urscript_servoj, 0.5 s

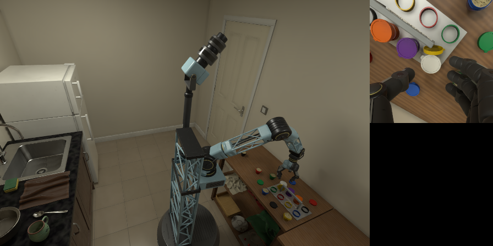R joints 26 46 29 95 -35 48 -109, 767 -101 130, 0 -9 -100, -63 78 -7, 63, tips 0 -45 176, 30 42 178, 0 42 178, -30 42 178. Torso joints 533. Base. Camera -406 -870 1261, 25 81 -53, 96 -26 7
servoj([0.4576, 0.7985, 0.5038, 1.6586, -0.6112, 0.8454, -1.9038])
rq_move(150)
set_thumb([0.000, -0.045, 0.176])
set_index([0.030, 0.042, 0.178])
set_middle([0.000, 0.042, 0.178])
set_ring([-0.030, 0.042, 0.178])
set_torso([0.533])
set_base([0.000, 0.000, 0.0000])

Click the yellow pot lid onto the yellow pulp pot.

servoj([0.1789, 0.7935, 0.2676, 1.7120, -0.8540, 0.8968, -1.5730])
rq_move(163)
set_thumb([0.000, -0.039, 0.176])
set_index([0.030, 0.037, 0.178])
set_middle([0.000, 0.037, 0.178])
set_ring([-0.030, 0.038, 0.178])
set_base([0.000, 0.000, -0.0003])
